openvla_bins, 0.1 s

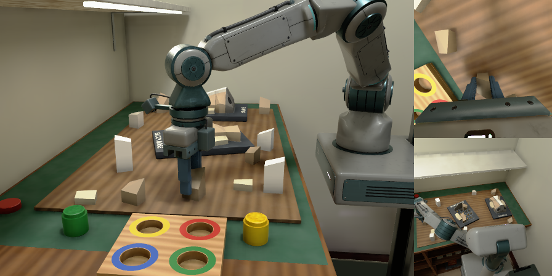R -31 88 723, 1 95 30, 42 -28 86, 29. Base. Camera 334, 0 -95 -30

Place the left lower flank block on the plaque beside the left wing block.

128 123 129 128 132 129 0 128 128 128
